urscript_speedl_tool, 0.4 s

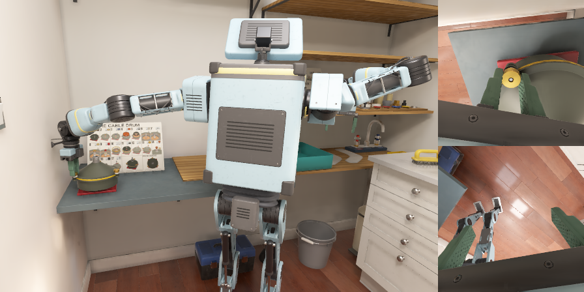R 598 242 1314, 0 100 0, 95 0 -31, 110. L -654 451 1184, 0 100 -1, 3 1 100, 24. Base. Camera 1359, 1 25 97, 100 -3 0

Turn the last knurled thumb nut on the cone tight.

speedl(in_tool([0.000, 0.000, 0.000, 0.00, 0.00, 0.00]), a=5) # right
rq_move(0) # right
speedl(in_tool([-0.001, 0.001, 0.000, 0.01, 0.01, 1.98]), a=5) # left
rq_move(228) # left
set_base([0.000, 0.000, 0.000])
